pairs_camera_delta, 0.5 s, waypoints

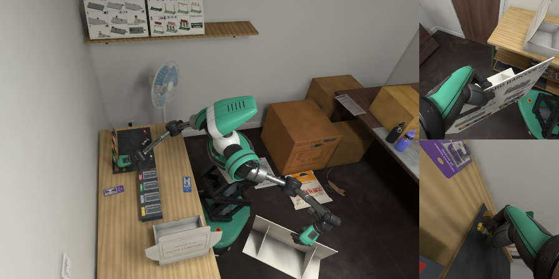R -591 180 1909, -30 26 92, -93 12 -34, 3, tips 13 32 124, 16 57 126, 6 44 68, -10 40 60, -21 40 54. L 431 484 1428, -35 22 91, 54 -75 39, 0, tips 15 -39 124, 20 -52 126, 5 -52 125, -13 -49 121, -27 -48 109. Base. Camera 1553, 7 -70 -71

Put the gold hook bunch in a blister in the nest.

R: position x=+44 y=-4 z=-81 rotation rx=+1.6 ry=-9.2 rz=-10.2 grip=-3 thumb thumb_x=+2 thumb_y=+5 thumb_z=-1 index index_x=+1 index_y=-4 index_z=-2 middle middle_x=+0 middle_y=+1 middle_z=-2 ring ring_x=-1 ring_y=+2 ring_z=-1 little little_x=+0 little_y=+1 little_z=-1 | L: position x=+0 y=-1 z=-1 rotation rx=+0.1 ry=+0.1 rz=+0.0 thumb thumb_x=+4 thumb_y=-28 thumb_z=-14 index index_x=-1 index_y=+21 index_z=-10 middle middle_x=+0 middle_y=+3 middle_z=-1 ring ring_x=+1 ring_y=+4 ring_z=-2 little little_x=+0 little_y=+0 little_z=+0
